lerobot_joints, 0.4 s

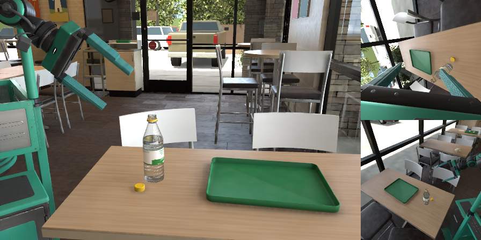R joints -70 -19 5 138 14 12 -57, 460 363 1073, 43 63 -65, -66 -28 -70, 128. Camera 1144 84 1212, -78 55 -30, 58 82 -1
{"j1.pos": -69.6, "j2.pos": -18.8, "j3.pos": 5.1, "j4.pos": 138.0, "j5.pos": 13.7, "j6.pos": 12.2, "j7.pos": -56.9, "grip.pos": 100}

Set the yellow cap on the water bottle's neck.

{"j1.pos": -70.0, "j2.pos": -14.1, "j3.pos": -3.3, "j4.pos": 135.6, "j5.pos": 2.5, "j6.pos": 19.8, "j7.pos": -12.6, "grip.pos": 100}
